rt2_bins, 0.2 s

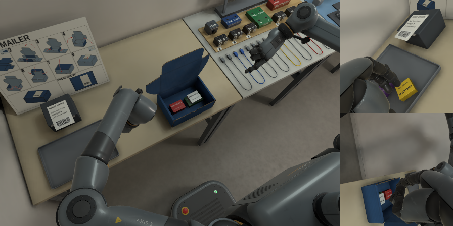R 536 -302 1085, 44 24 -87, -49 87 0, 0, tips 35 77 94, 30 110 120, 6 40 65, -13 37 59. L 546 292 959, -1 0 -100, -32 -95 1, 62, tips 17 -7 124, 27 -86 125, 6 -86 125, -13 -40 67. Base. Camera 213 315 1791, 34 -26 -90, -49 -87 7

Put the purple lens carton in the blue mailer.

0 128 128 128 128 128 128 255 128 128 128 128 128 128 128 128 128 128 128 128 121 164 127 129 129 157 90 128 128 128 128 128 128 128 128 128 128 128 128 128 128 128
